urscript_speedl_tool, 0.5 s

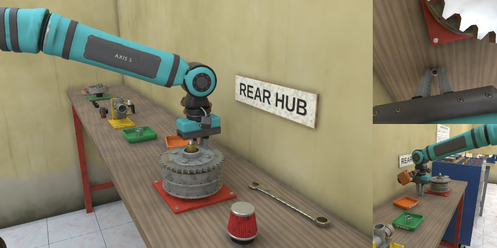R 24 370 851, 0 100 0, -91 1 -41, 16. Camera 385, -1 30 95, 100 3 0

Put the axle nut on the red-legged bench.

speedl(in_tool([0.001, 0.000, -0.001, 0.00, 0.00, 0.00]), a=5)
rq_move(185)
